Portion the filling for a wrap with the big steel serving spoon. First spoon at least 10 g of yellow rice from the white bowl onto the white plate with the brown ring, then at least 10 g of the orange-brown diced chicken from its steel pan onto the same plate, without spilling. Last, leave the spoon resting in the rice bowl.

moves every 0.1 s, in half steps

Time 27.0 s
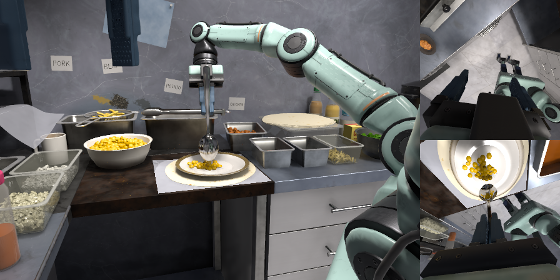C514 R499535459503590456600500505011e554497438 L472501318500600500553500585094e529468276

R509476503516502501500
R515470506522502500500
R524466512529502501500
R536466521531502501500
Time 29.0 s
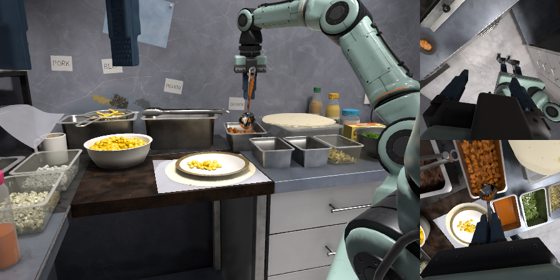C514 R532531498500600508600500500011e578480434 L472501318500600500553500585094e529468276

hold
R500500500
hold
R500504500
R500508502502500500500
R501518504
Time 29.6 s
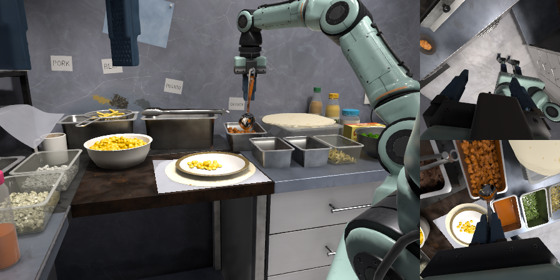C514 R532532498500600509600500500011e578481434 L472501318500600500553500585094e529468276

R501526506504500501500
R499538508506500501500
R499542508508500501500
R500542510508500499500
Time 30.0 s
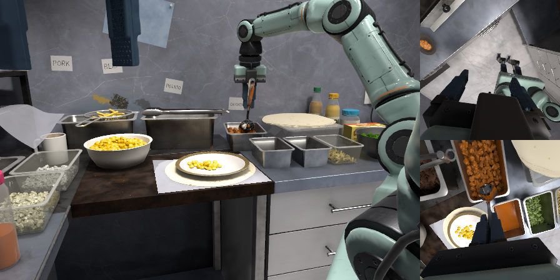C514 R532539500500599513600500500011e579480434 L472501318500600500553500585094e529468276

R500538510508500499500
R500534512510500500500
R500532512514500500500
R499532516516498501500
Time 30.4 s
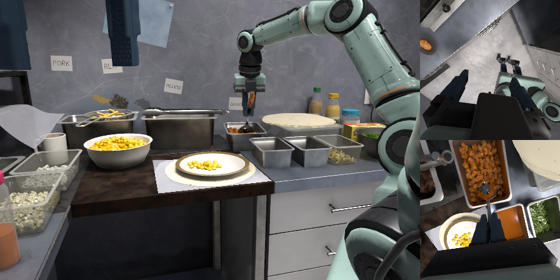C514 R532545502500598520600500500011e580479433 L472501318500600500553500585094e529468276

R497532519518500501500
R499530520520500501500
R500526522522500498500
R500524522522500498500
